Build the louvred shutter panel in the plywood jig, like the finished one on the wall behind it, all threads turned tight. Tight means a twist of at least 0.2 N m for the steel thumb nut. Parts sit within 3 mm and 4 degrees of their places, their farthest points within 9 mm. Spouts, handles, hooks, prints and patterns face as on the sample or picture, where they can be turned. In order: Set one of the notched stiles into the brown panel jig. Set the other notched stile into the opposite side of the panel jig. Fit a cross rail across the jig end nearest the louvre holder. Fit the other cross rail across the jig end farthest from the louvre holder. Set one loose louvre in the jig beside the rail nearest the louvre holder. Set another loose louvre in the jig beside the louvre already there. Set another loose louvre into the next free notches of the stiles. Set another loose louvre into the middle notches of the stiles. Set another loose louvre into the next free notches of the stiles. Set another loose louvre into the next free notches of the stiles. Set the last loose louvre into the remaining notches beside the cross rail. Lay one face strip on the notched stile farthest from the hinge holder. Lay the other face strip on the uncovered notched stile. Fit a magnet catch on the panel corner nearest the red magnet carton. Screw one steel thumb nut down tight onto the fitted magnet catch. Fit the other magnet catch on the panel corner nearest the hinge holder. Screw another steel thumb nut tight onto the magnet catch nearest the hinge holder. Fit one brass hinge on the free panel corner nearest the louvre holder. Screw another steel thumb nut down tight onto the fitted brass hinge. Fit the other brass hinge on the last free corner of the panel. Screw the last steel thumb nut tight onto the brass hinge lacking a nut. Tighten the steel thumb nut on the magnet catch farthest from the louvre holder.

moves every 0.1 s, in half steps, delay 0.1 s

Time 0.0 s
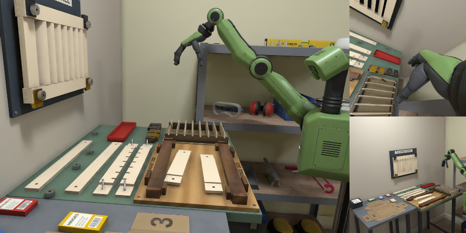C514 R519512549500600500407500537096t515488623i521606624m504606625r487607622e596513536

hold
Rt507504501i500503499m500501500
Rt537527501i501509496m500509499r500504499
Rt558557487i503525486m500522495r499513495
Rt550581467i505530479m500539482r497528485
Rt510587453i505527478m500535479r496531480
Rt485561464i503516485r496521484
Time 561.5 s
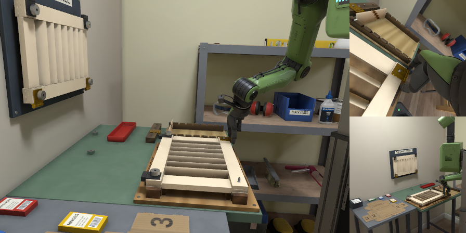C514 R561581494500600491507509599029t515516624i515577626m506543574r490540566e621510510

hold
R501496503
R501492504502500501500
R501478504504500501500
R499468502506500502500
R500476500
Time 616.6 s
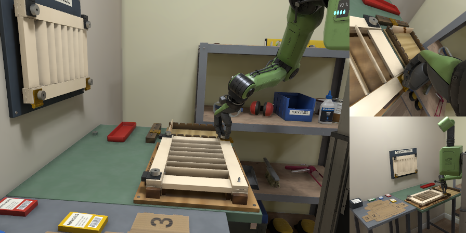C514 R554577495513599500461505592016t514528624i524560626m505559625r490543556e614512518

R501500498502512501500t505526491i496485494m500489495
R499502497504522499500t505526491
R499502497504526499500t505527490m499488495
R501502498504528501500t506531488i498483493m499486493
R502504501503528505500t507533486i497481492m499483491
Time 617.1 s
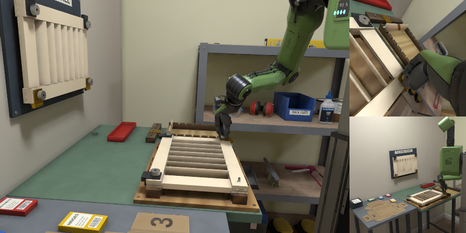C514 R553577495513599500475503597017t513528624i523559625m507561625r490544555e613515514

R504504501502524507500t507535485m499482491
R504502499501514504500
R504502499m497482491
R503502499500502500500
hold
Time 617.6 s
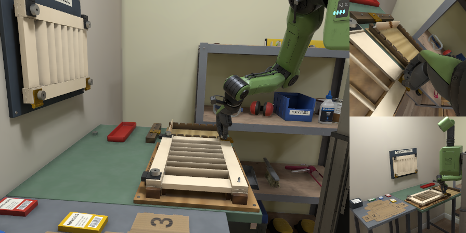C514 R553577495509600500489501599015t515529624i522558625m508561625r490544555e612518512

R504502499500504500500
R506502500500514506500
R506502500501524511500
R509502499502528513500
R509502499503528511500i499484493
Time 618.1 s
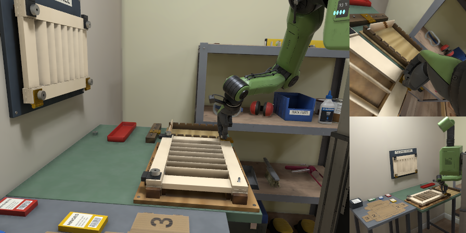C514 R553577495504600500501500600015t514529624i522557625m507561625r490544555e612519511

R507502498502518507500
R507502498
Ri496487494m498479490
hold
R500500500500500500500
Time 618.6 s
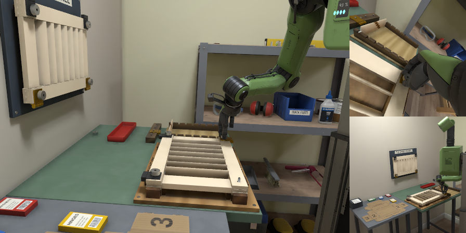C514 R553577495499600500511500599015t514529624i525556625m510562625r490544555e612520510

hold
hold
Rt508534485m494479489
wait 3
Rt509534485i497487495m494478489
Rt508531488i497488496
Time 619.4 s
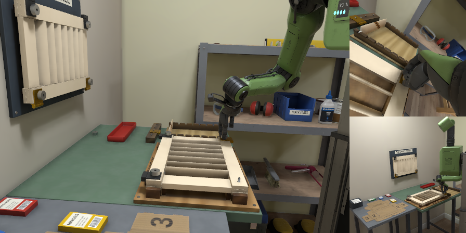C514 R553577495499600500511500599015t514529624i524556625m511562625r490544555e612520510

Rt504515496i499495498m498490496
Rt499499500i500500499m506500500
Rt498498500i500502500m506502500
Rt498497500i500503500m503503500
Rt498497500i500503500m502503500
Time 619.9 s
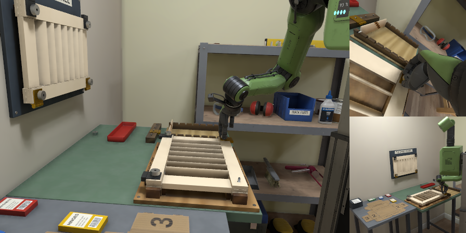C514 R553577495499600500511500599019t515527624i524559625m510564626r490544555e612520510

Rt500494500i500510500m500507500r500498503
Rt501498500m498507499r500497506
Rr500498507
Rm497500500r500499506
Rt500501500r500500505
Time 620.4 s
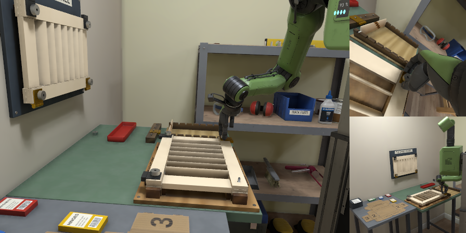C514 R553577495499600500511500599032t515523624i524569625m509571625r490541562e612520510

Rm498498500
Rm499499500r500500502
hold
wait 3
R500498500501496498500
R503498499499490496500
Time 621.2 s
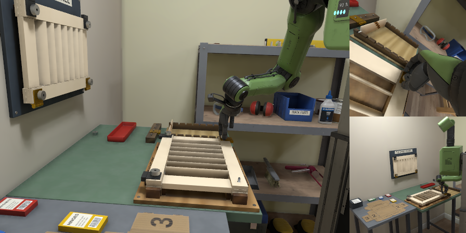C514 R553577495499600500511500599030t515524624i524569625m507569625r490541566e612520510

R503498499498482493500
R500498500497472489500
R498500499499468485500
R498500499499466485500
R496500499497464491500
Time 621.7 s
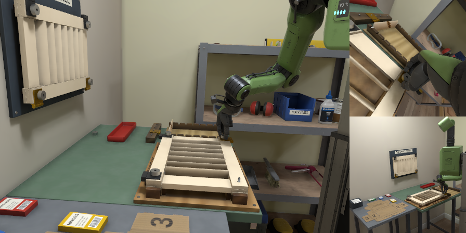C514 R554577495509600500488501599030t515524624i524569625m507569625r490541566e612518512

R498500499496464494500
R500500500497470497500
R500500500496476499500
R500500500497486501500
hold
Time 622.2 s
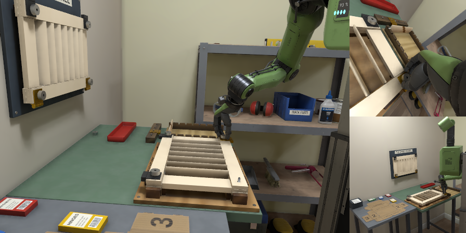C514 R554577495514599500461505592030t515524624i524569625m507569625r490541566e614513517

hold
R501500498500500500500
hold
Rt500504500i500496500m500495500
hold
Rt500504500i500496500m500495500
Rt500499500i500496500m500495500
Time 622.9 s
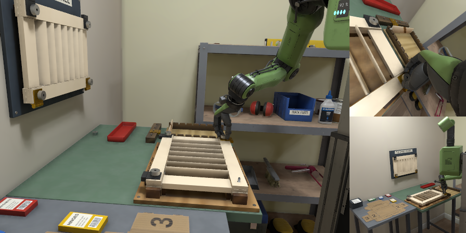C514 R554577495513599500461506592025t515526624i524566625m507566625r490541566e614512518

Ri500496500m500495500
Ri500496500m500495500
Ri499495500m500501500
Ri499497500
Rt501511498i499496499m499494498r500500499
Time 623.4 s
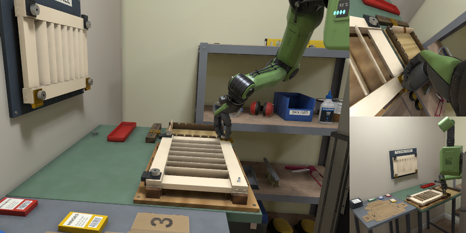C514 R553577495513599500461506592022t515525624i524561626m507562626r490541566e614512518

Rt502524493i498490496m499487495r500500497
Rt503530489i498486494m499484493
Rt503524492i498488495m499488494r500500497
Rt503525492i498488496m499487495r500500497
Rt503526491i497488496m500487494
Rt504529489i497486495m500485493r500500497
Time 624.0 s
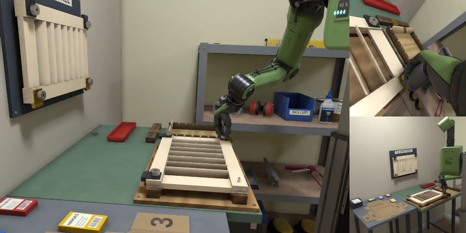C514 R553577495513599500461506592017t514528624i524559625m505560625r490541562e614512518

Rt505533487i497484494m500483492
Rt504529489i497486494m499485493r500501497
Rt503525491i497488495m499487494r500501497
hold
Rt503526491r500501498
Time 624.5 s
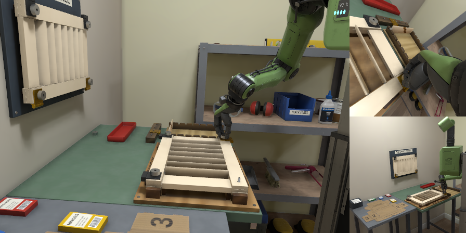C514 R553577495513599500461506592017t515528624i524560625m506560625r490541558e614512518

Rt503525491
Rr500501499
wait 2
R501500498500504500500
R501500498503514499500
R501502498504522499500t504526491
R501502498504526501500t505530489i498486495m499485493
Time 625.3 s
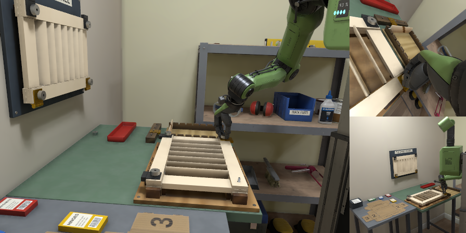C514 R553577495513599500465505593017t514528624i524560625m506560625r490543555e614513516

R503502499503526503500t506533487i497484494m499483492
R502504501503528505500t508535485i497483493m499481490
R502504501503524505500
R501502498501514503500
Rt510535485
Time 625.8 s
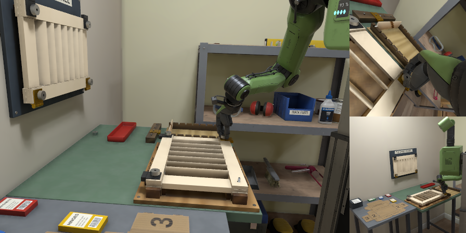C514 R554577495510599500488501599016t511529624i525559625m511561625r490543555e612518512

hold
Rt512535485m494480490
R499502497499504502500
R501502498499514508500
R501504498500524513500
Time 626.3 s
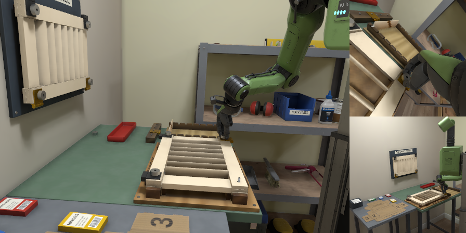C514 R554577495509600500492501600016t511529624i525559625m511561625r490543555e612518511

R501504498502530513500t514535485m494479489
R501502498502526513500
R499502497499516508500t516535484m494478488
hold
Rt517535484
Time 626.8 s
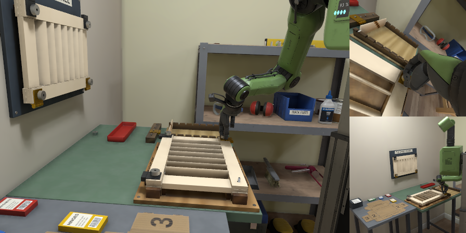C514 R554577495500600500511500599015t510530623i525559625m507561625r490543555e612519510

Rm500481490
R496502501i495480491m501488494
R496500501500500500500
Rt512533485i494478491m498487493
Rm500490495
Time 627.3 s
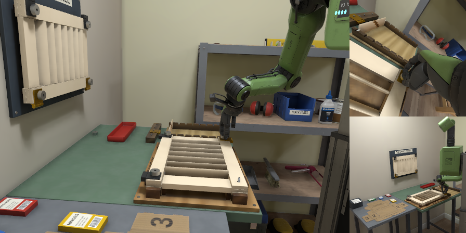C514 R555577495500600500511500599012t515530623i527561625m505554623r490543555e613520510

hold
Rt509525490i495483493m500493496
Rt503509498i498494498m500497499
Rt500499500i500501500m500501500
Rt501498500i501502500m500502500
Rt501497500i501503500m500503500
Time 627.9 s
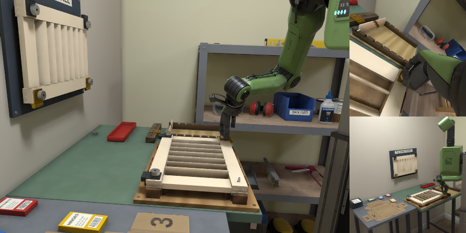C514 R555577495500600500511500599015t514529624i526562626m505555624r490543555e613520510

Rt501497500i500504500m500504500
Rt501494501i499506500m501512501r500498505
Ri498504500m501514501r500499505
Rt501499501i498502500m502513501r500499505
Rm501503501r500499506
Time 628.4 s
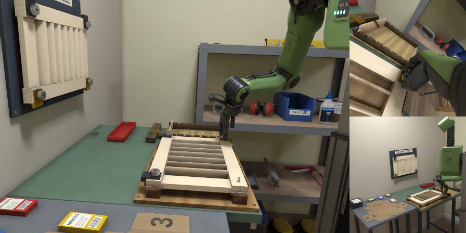C514 R554577495500600500511500599031t515522624i526569626m505567625r490541559e613520510

Rt500502500
Rm500497500r500499504
hold
Rr500500501
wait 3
R500498500501494498500
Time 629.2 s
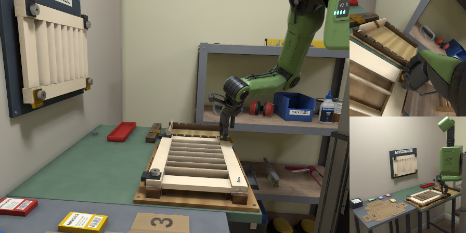C514 R554577495500600500511500599031t515524625i524569626m506570625r490540566e613520510

R498498499499488496500
R496498501499478491500
R496500501498470487500
R496500499498466487500
R498500499497466489500
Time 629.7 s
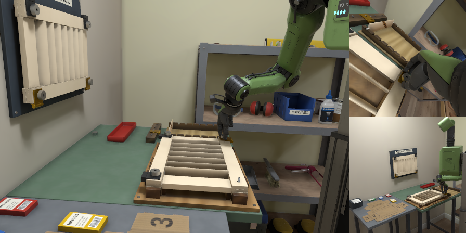C514 R554577495506600500496501600031t515524625i524569626m506570625r490540566e612518511

R500500500497464491500
R500500500496466494500i499500500
R500500500496472499500
R500500500496480501500
R501500498498488499500
